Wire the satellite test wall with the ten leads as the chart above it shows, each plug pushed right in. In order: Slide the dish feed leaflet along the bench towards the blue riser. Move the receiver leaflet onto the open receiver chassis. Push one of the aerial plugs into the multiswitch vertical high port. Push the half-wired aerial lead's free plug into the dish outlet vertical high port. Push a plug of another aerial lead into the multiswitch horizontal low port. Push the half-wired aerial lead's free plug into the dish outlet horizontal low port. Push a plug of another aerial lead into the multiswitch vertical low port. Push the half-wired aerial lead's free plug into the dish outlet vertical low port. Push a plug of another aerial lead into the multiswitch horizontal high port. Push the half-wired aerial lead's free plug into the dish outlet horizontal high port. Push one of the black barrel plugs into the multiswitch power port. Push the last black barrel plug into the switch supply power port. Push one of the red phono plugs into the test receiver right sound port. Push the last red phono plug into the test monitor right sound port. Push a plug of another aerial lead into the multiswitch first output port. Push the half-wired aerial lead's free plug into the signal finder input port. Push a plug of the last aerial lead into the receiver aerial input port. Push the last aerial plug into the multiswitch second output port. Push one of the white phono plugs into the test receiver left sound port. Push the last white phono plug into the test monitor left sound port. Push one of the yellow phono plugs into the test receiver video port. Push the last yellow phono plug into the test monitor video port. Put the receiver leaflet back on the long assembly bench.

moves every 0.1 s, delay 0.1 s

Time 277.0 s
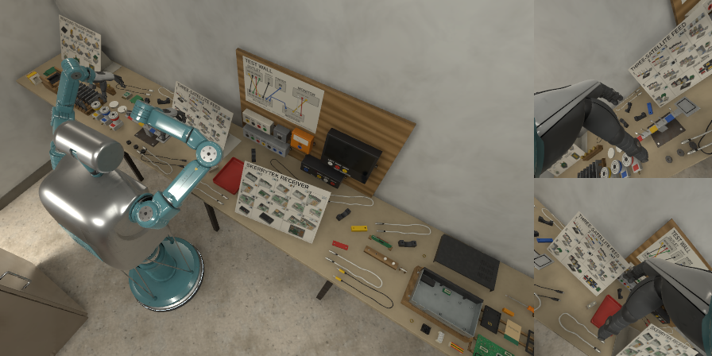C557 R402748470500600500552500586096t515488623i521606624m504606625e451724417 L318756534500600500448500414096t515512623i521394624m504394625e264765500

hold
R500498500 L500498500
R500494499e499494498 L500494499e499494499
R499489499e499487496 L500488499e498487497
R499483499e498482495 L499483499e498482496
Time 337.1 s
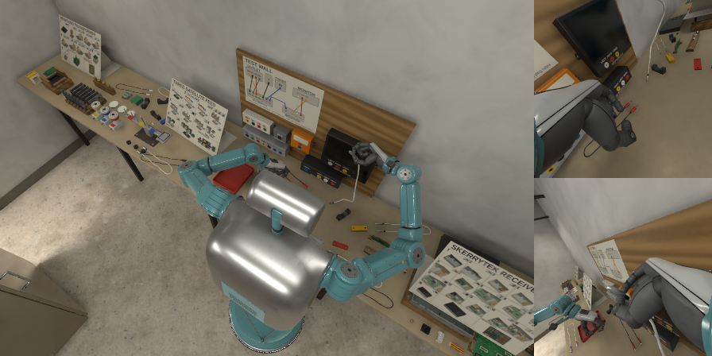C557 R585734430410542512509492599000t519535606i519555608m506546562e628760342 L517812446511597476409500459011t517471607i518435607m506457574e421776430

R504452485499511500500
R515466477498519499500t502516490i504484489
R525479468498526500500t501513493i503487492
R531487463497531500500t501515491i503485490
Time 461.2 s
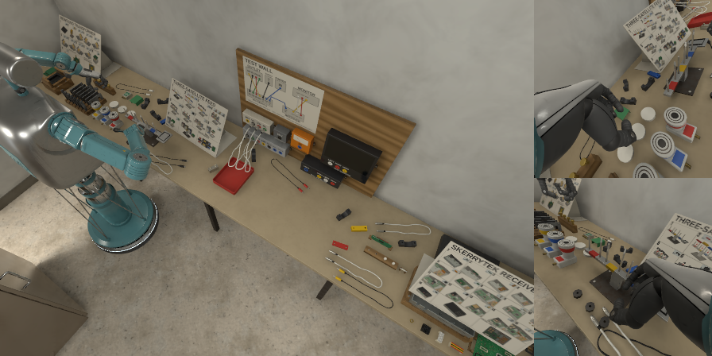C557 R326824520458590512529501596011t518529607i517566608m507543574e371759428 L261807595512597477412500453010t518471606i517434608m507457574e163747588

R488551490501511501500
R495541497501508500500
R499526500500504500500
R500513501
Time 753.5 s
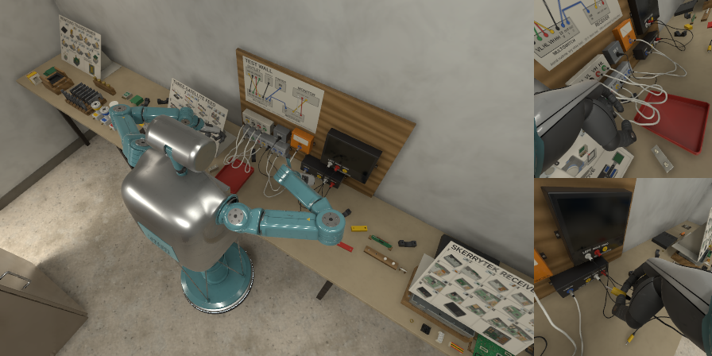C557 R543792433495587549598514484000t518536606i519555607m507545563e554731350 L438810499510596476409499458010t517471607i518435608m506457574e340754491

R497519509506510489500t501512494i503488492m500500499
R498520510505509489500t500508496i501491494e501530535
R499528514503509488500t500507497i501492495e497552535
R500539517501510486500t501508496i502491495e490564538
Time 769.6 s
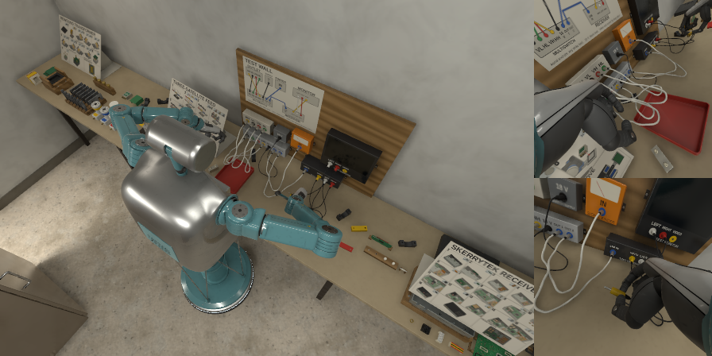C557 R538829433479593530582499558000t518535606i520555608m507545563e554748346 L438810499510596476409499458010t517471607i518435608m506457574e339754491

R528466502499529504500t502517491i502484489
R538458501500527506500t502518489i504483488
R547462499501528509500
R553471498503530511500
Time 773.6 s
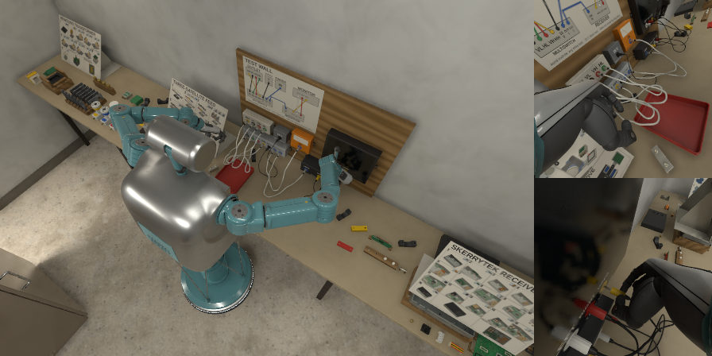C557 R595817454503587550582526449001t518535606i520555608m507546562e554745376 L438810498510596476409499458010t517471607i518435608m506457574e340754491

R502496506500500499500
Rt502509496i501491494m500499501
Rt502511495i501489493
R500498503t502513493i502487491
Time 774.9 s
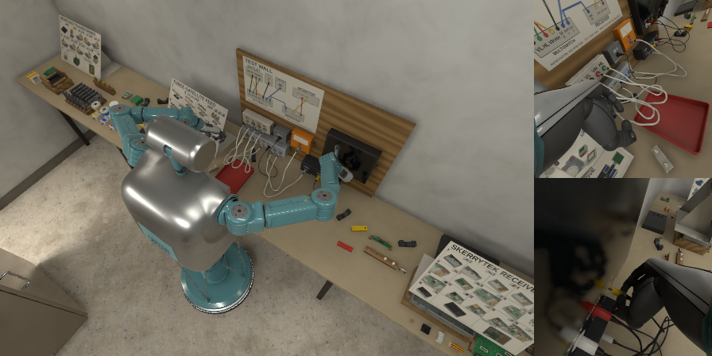C557 R595815455504587549582525448000t518536606i519556608m507545563e554745378 L438810498510596476409499458010t517471607i518435608m506457574e340754491

R500499506
R501499506501501500500
R501499507
R502499508
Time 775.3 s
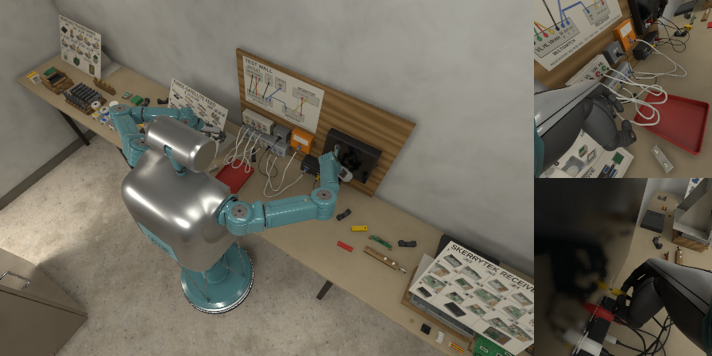C557 R595816456507586550580526446000t518536606i519556608m507545563e553746379 L438810498510596476409499458010t517471607i518435608m506457574e340754491

R502498508
R502497509
hold
R501497508
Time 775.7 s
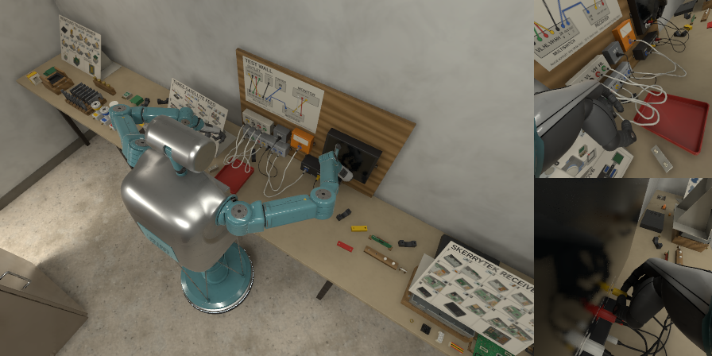C557 R596816457507586550580526445000t517536605i519556608m507545563e553746380 L438810498510596476409500458010t517471607i518435608m506457574e340754491

hold
R501498507
hold
hold
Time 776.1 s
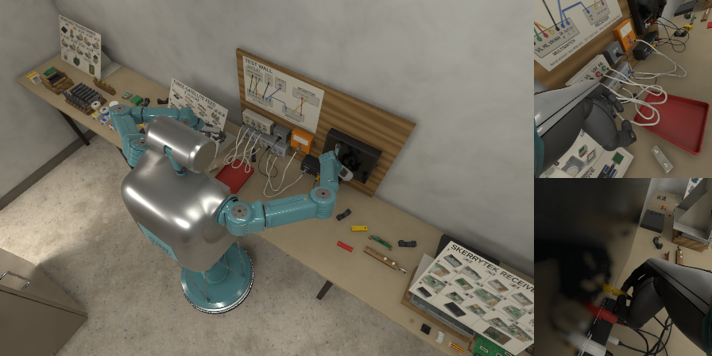C557 R596816457507586550580526445000t517536605i519556608m507545563e553746381 L438810498510596476409499458010t517471607i518435608m506457574e340754491

hold
R500499506500498500500
R501499506500497500500
R501499507
R501498508t505517491
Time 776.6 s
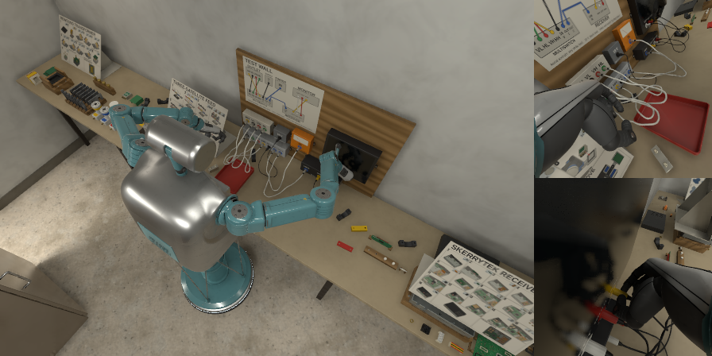C557 R596816457506586550581526447000t517536605i519556608m507545563e553746381 L438810498510596476409499458010t517471607i518435608m506457574e340754491

R501496508
hold
hold
R500497509
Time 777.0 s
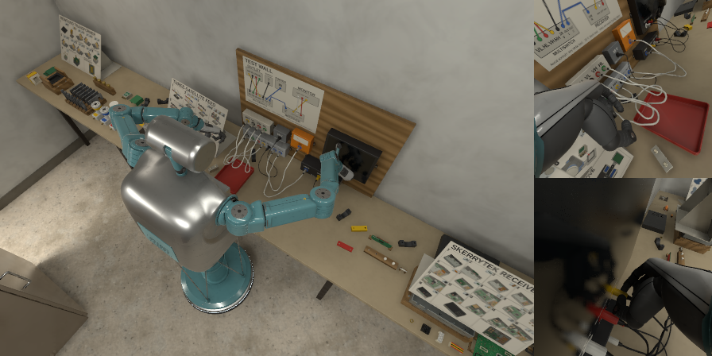C557 R597816458506586550581526447000t517536605i519556608m507545563e553746381 L438810498510596476409499458010t517471607i518435608m506457574e340754491

R500499508
R500501508t503517489i504482487
R501501507
R502499507
hold
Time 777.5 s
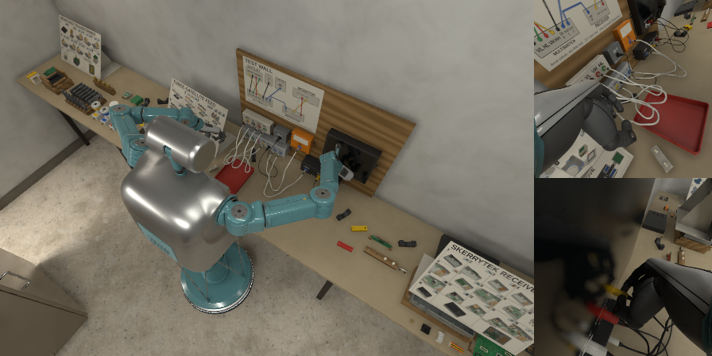C557 R597816458506586550581526447000t517536605i519556608m507545563e553747381 L438810498511597476409500458010t517471607i518435608m506457574e340754491

R501498508
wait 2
R500498506
R500498504t502513493i503486491
R499499502t501505498i501495498
R498499500t500499500i500501500
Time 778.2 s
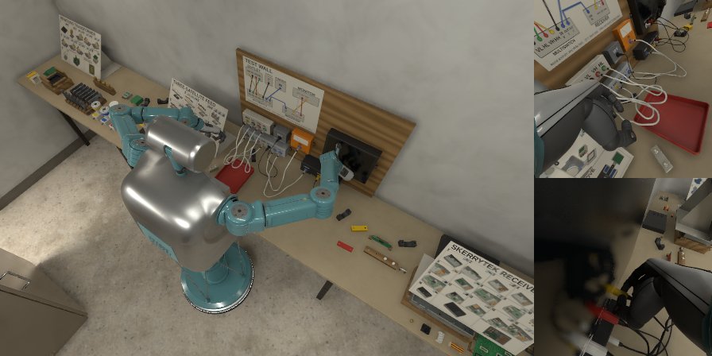C557 R597816458506586550581526447000t517536605i518556608m507545563e553747381 L438810498510596476409499458010t517471607i518435608m506457574e340754491

R498499499t500498500
R498500499500499500500t500497501i500501500
R498499498t500497501i500501499
R498496496t500494500i499506499m500500502
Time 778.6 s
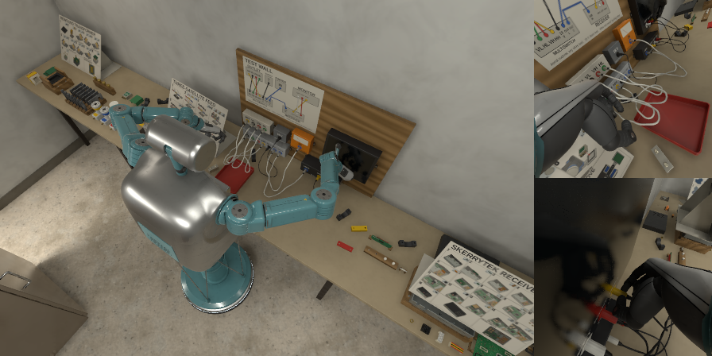C557 R596815457505586551581526448002t517534605i518559609m507545563e553746380 L438810499510596476409499458010t517471607i518435608m506457574e339754491

R496492490i499507499m500499506e503490488
R493489484500499500500t500497500
R488487476500496500500i500502500m499500506
R483486468500493500500t501500501m499500506
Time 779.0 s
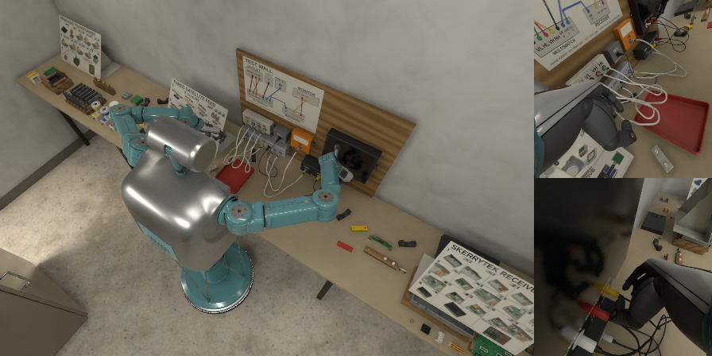C557 R594812453505586551582526449011t517529605i517565608m507544568e555743374 L438811499510596476409499458010t517471607i518435608m506457574e339754491

R479487463500491500500i500499500
R477489463500490500500m500500503
R481493471500492501500
R488495481500495501500m500500501
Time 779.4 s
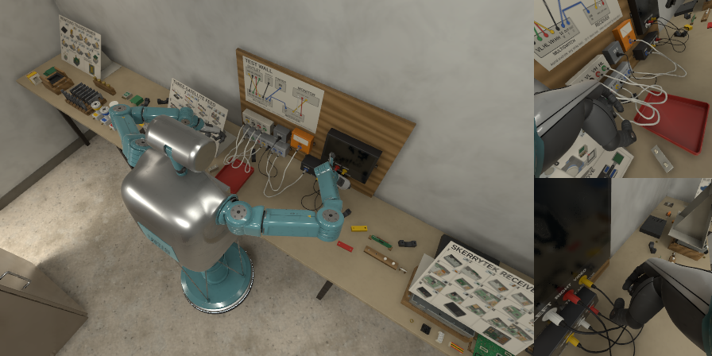C557 R586807439500586551588525459011t518529606i517565608m506544573e555741354 L438810498511596476409499458010t517471607i518435608m506457574e339754491

R495497491
R498499497499499500500
hold
hold
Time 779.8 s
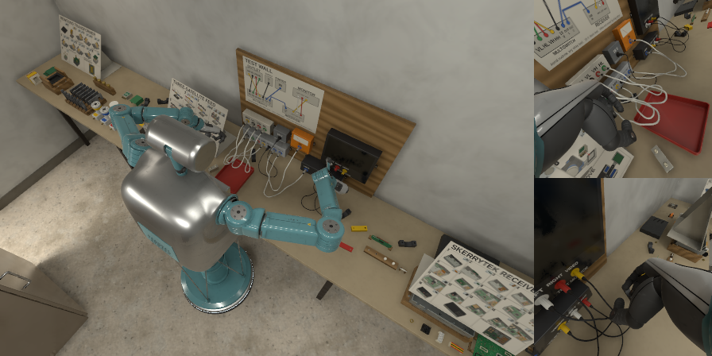C557 R582805433497586551589525463011t518529606i517565608m506543574e554741348 L438810499510596476409499458010t517471607i518435608m506457574e339754491

hold
R501496500e500499499 L500496500e500499499
R500490500e499498498 L500490500e499497497
R500484500e497495497 L500484500e499492496
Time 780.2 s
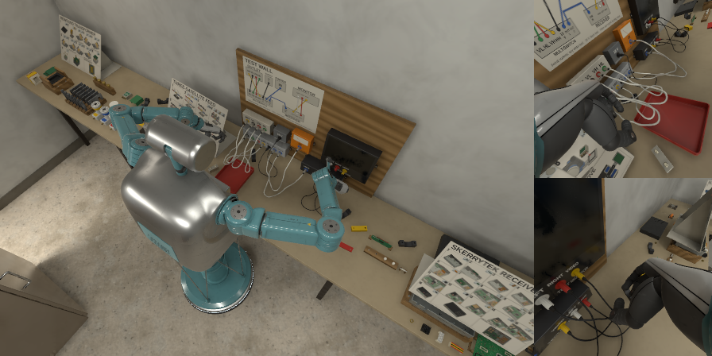C557 R582804433497586551589525463011t518529606i517565608m506543574e554741348 L438809499510596476409499458010t517471607i518435608m506457574e339754491

R500479499e497491497 L500478500e499486496
R500474500e497489497 L500474499e499484496
R500473500e497488497 L500474500e499484496
R500477500e497486498 L500477500e500483497
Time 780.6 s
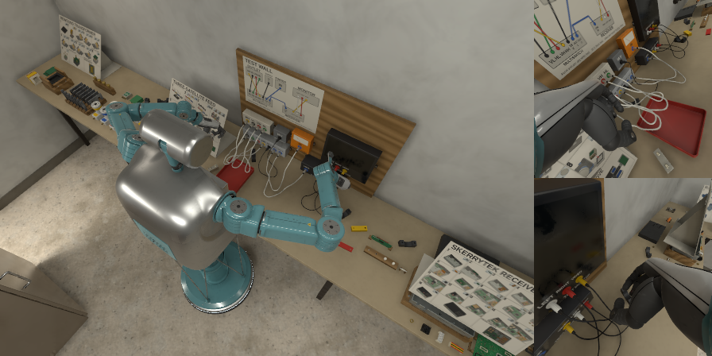C557 R582792433497586551589525463011t518529606i517565608m506543574e553736346 L438798498510596476409499458010t517471607i518435608m506457574e339747489

R500479500e498485499 L500479500e500483497
R500480501501500500500e498486499 L500480500e500484497
R500480501e498486499 L500479500e500484497
R500480500e498486500 L500480500e500483497
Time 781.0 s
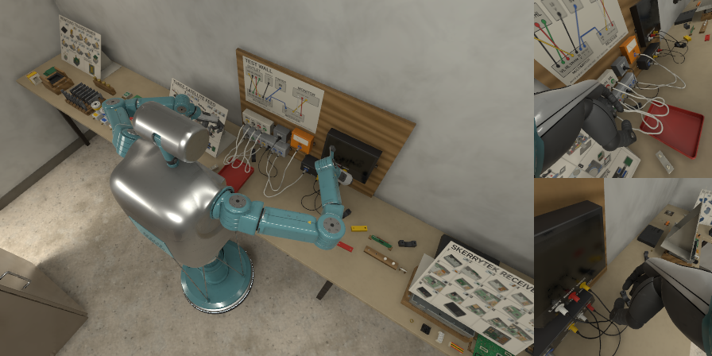C557 R582784433497586551589526463011t518529606i517565608m506543574e552730346 L438788498510596476409499458010t517471607i518435608m506457574e339740488

R500478500e498486500 L500479500e500482497
R500478500e498486500 L500479500e500483497
R500480500e498486500 L500479500e501484498
R500482500e498488501 L500481500e501485498
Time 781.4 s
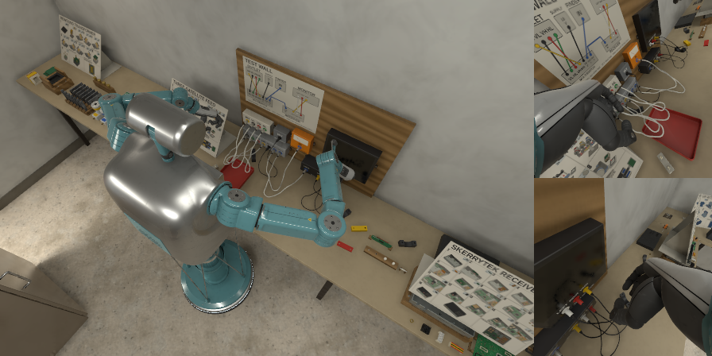C557 R582775433497586552589526463011t518529606i517565608m506543574e551725346 L438780498511596476409500458010t517471607i518435608m506457574e339734487

R500482500e497490501 L500482500e501486497
R500483500e497491501 L500483501e501486497
R500488500e497493501 L500488500e501488497
R500495500499500500500e497501501 L500494500e501496497
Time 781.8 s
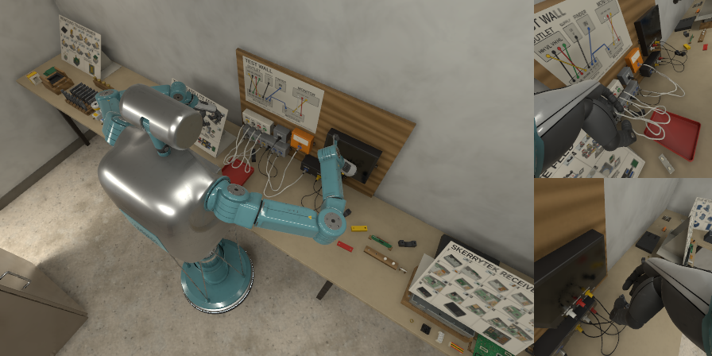C557 R582768433497586552589526463011t518529606i517565608m506543574e550720346 L438773499511596476409499458010t517471607i518435608m506457574e340728486

Re498505501
hold
hold
hold
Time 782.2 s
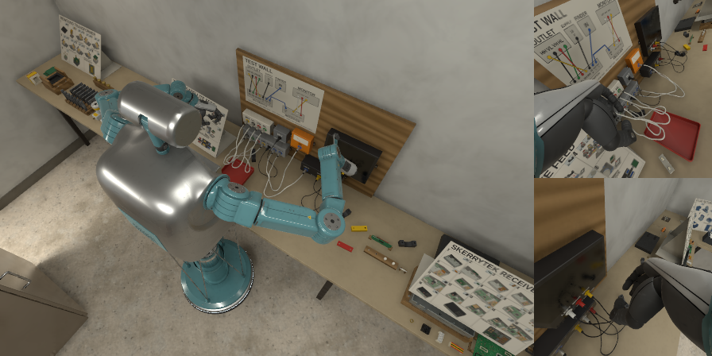C557 R582767433497586551589525463011t518529606i517565608m506543574e549721346 L438772499510596476409499458010t517471607i518435608m506457574e340727485

R500499500
Rt500499502i500502503m500500502
Rt500491511i498512513m500501514
Rt501477517i498526517m498517537
Rt501466514i503531512m498548547
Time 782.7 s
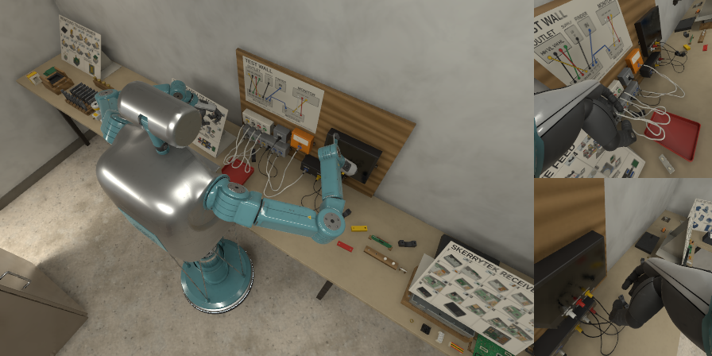C557 R582767433497586551589525463019t518524613i516573617m506543583e549721346 L438772499510596476409499458010t517471607i518435608m506457574e340727485

Rt498470507i504525504m498559535
Rt498481501i505512500m499540515
Rt497492499i503507499m501521501
Rt498497499m501509499
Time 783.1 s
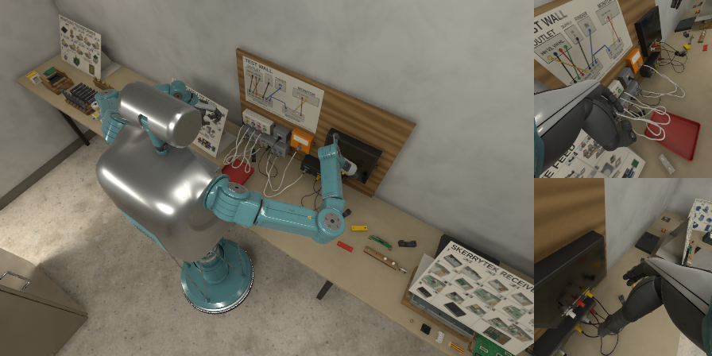C557 R582767433497586551589525463096t516490624i521604625m504600626e549721346 L438772499510596476409499458010t517471607i518435608m506457574e340727485

hold
Rt500502501i500498501m500499500
R495499503499496500500t500508501i500493501m500491500
R489497506497491500500t500512501i500488501m500488500
